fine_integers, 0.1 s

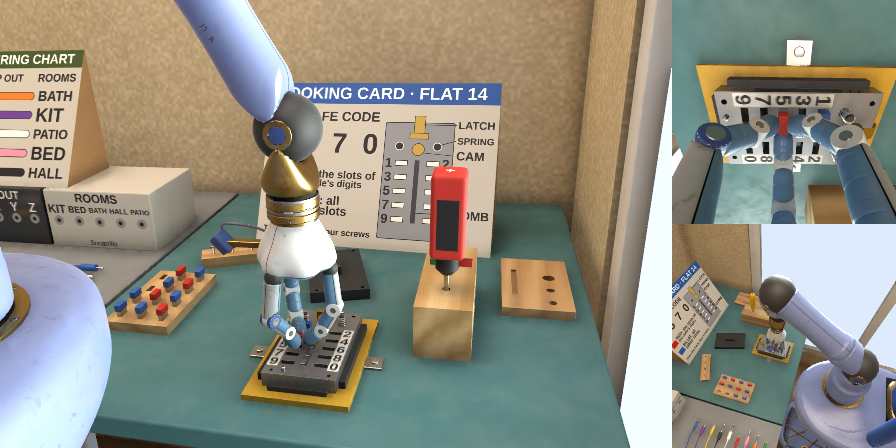R 376 -191 804, 1 0 -100, 87 -48 0, 5, tips 0 -12 145, 9 6 146, -8 4 145. Base. Camera -249 -402 1197, 90 23 -36, 24 -97 -4
37585,-19138,80432,27064,15947,131,525,0,-1240,14545,932,568,14603,-771,373,14480,0,0,0

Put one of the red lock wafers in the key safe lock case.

37585,-19134,80437,27062,15949,130,682,0,-1398,14551,959,490,14586,-916,425,14483,1,1,0
